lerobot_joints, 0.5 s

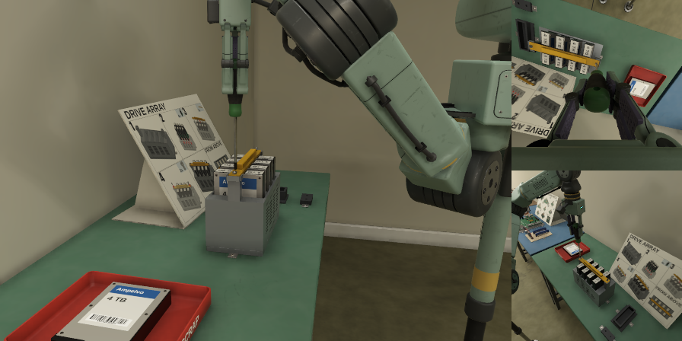R joints -55 124 56 97 49 111 103, 594 -60 337, 1 -3 -100, -25 97 -3, 31. Torso joints 606. Base. Camera 406 682 385, 19 -95 -27, -98 -20 1
{"j1.pos": -54.6, "j2.pos": 123.6, "j3.pos": 56.1, "j4.pos": 97.4, "j5.pos": 48.6, "j6.pos": 111.3, "j7.pos": 103.5, "grip.pos": 26, "t1.pos": 606.5, "forward.pos": 0.0, "left.pos": 0.0, "turn_left.pos": 0.0}

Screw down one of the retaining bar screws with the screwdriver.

{"j1.pos": -55.8, "j2.pos": 124.5, "j3.pos": 56.5, "j4.pos": 97.8, "j5.pos": 47.7, "j6.pos": 110.3, "j7.pos": 34.2, "grip.pos": 1, "t1.pos": 607.7, "forward.pos": 0.1, "left.pos": 0.0, "turn_left.pos": 0.0}
